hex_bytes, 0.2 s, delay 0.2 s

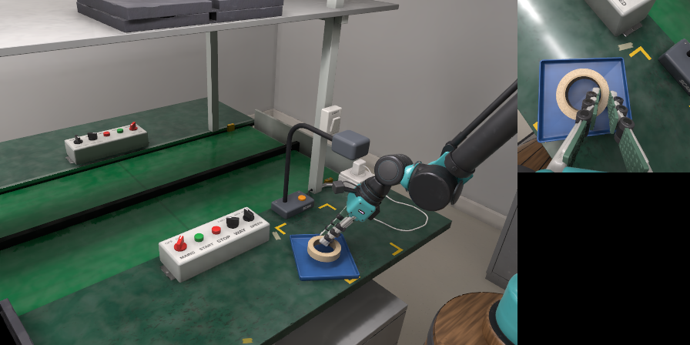R 203 696 916, -51 85 10, 19 0 98, 15. Camera 765, 2 49 87, 100 -3 0

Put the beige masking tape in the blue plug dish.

7E58058267FA80F800B12
